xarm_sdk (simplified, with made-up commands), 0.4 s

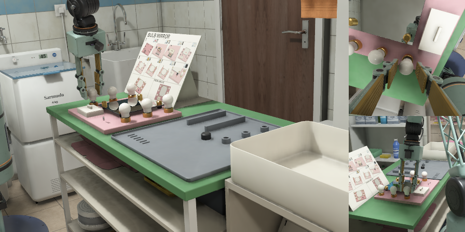R 428 -321 85, 7 24 -97, -99 -11 -9, 50. Base. Camera -161 -1902 430, 50 82 -27, 84 -53 -7
arm.set_servo_cartesian([427.6, -321.3, 84.7, -174.5, 13.6, -82.6])
arm.set_gripper_position(241)
base.move(0.0, 0.0, 0.0)

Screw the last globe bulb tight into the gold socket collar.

arm.set_servo_cartesian([430.0, -318.7, 85.8, -180.0, -0.2, -76.6])
base.move(0.0, 0.2, 0.0)
